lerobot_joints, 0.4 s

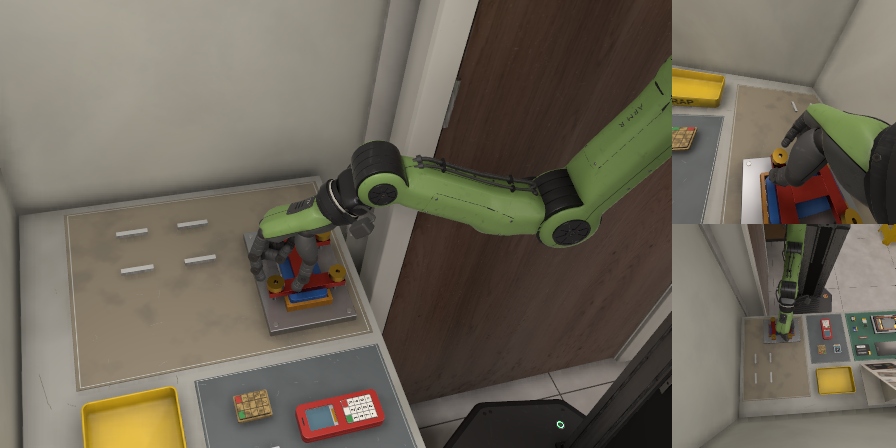R joints 18 0 92 -69 24, 600 -139 886, 10 25 -96, 95 -32 1, 24, tips 16 19 125, 15 73 126, 6 43 73, -10 40 65. Torso joints 773. Base. Camera 670 477 1706, -15 -65 -74, -99 10 11
{"j1.pos": 17.5, "j2.pos": -0.3, "j3.pos": 92.1, "j4.pos": -69.2, "j5.pos": 23.8, "grip.pos": 25, "thumb_x.pos": 16.3, "thumb_y.pos": 18.8, "thumb_z.pos": 124.7, "index_x.pos": 15.4, "index_y.pos": 72.5, "index_z.pos": 125.6, "middle_x.pos": 5.8, "middle_y.pos": 43.3, "middle_z.pos": 73.2, "ring_x.pos": -10.4, "ring_y.pos": 39.8, "ring_z.pos": 65.3, "t1.pos": 772.9, "forward.pos": 0.0, "left.pos": 0.0, "turn_left.pos": 0.0}

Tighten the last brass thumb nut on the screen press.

{"j1.pos": 16.9, "j2.pos": 0.9, "j3.pos": 97.7, "j4.pos": -74.0, "j5.pos": 13.0, "grip.pos": 23, "thumb_x.pos": 14.9, "thumb_y.pos": 21.5, "thumb_z.pos": 124.7, "index_x.pos": 15.7, "index_y.pos": 72.7, "index_z.pos": 125.7, "middle_x.pos": 5.7, "middle_y.pos": 43.5, "middle_z.pos": 73.6, "ring_x.pos": -10.4, "ring_y.pos": 39.9, "ring_z.pos": 66.2, "t1.pos": 772.9, "forward.pos": 0.0, "left.pos": 0.0, "turn_left.pos": 0.0}
